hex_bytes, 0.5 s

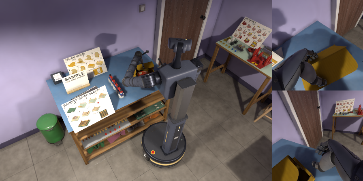R 261 1418 1654, -45 71 54, 77 0 64, 30, tips 15 24 125, 21 69 125, 3 70 125, -12 69 121, -28 72 109. L 64 1389 1637, 32 94 -13, 33 -24 -91, 84, tips 15 3 124, 21 -96 126, 4 -96 126, -12 -97 122, -26 -93 108. Base. Camera 2397, 0 74 67, 100 0 0

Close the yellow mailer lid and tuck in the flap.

800800800800800800AEE8008008008008008008008008008008008008008008008237D384A90176D81D54B80976F7FF8008668008007FE7FE7FF85D8007F685B82B800800800
